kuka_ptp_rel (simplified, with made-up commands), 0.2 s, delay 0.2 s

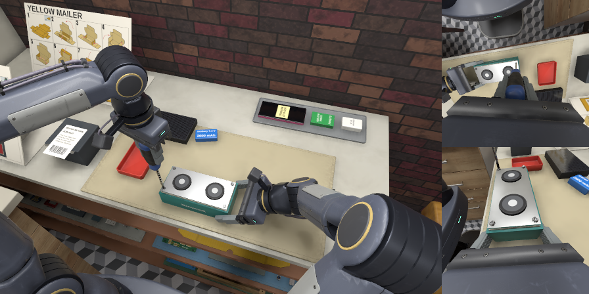R joints 2 33 1 113 48 49 49, 410 -35 826, -4 81 -58, 100 5 0, 90. L joints -14 10 20 94 -20 88 25, 369 120 1020, 0 0 -100, 20 98 0, 29. Torso joints 385. Base. Camera 69 -184 1542, 56 25 -79, 37 -93 -4

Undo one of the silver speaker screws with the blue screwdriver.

R: GRIP(79.9)
L: PTP_REL {A1 -1.71, A2 -0.05, A3 -2.16, A4 -0.10, A5 0.35, A6 -0.12, A7 21.98}
L: GRIP(0.4)
